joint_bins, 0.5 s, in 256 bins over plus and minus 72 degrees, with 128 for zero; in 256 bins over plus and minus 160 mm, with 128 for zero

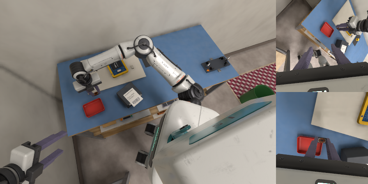R joints 111 23 -111 72 -68 85 -92, 554 -149 936, 0 -1 -100, -68 -73 0, 31. L joints 114 40 -84 76 -54 94 -133, 500 141 1130, 1 -50 -86, 2 -86 50, 70. Torso joints 295. Base. Camera 217 52 1675, 11 -37 -92, -94 -33 1

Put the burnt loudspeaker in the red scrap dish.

126 111 132 121 129 128 139 1 128 128 128 128 128 128 128 139 128 128 128 128
